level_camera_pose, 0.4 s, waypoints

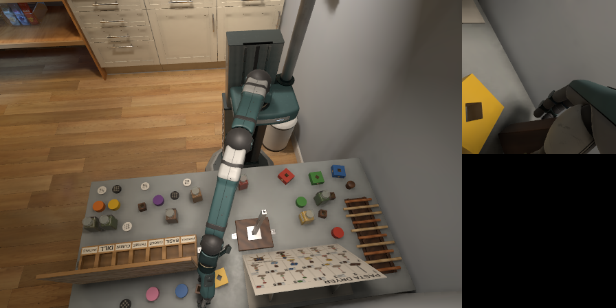R -78 1064 36, -36 93 -11, 17 -5 -98, 57, tips 15 11 124, 21 83 125, 4 83 125. Base. Camera 1115, 3 86 51, 100 -3 0
R481766259464593489517495402057t500500500i500500500m500500500 B500500500

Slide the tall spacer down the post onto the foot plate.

R481766259464593489517495402043t500507500i500492500m500492500
